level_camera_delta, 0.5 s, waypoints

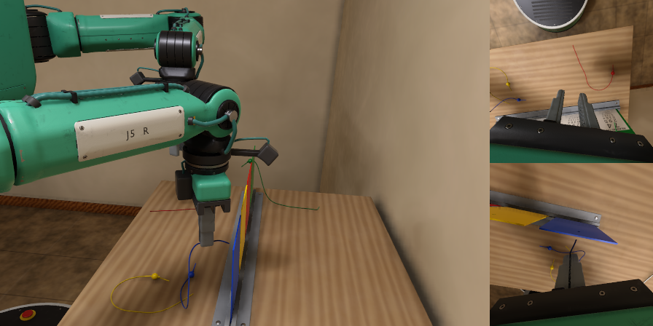R -48 335 495, -1 100 0, 28 0 -96, 1. L -134 285 763, -1 100 1, 41 0 91, 24. Camera 465, 2 38 92, 100 -4 0

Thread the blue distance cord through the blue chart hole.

R500500500500500500502 L473516469499465499500
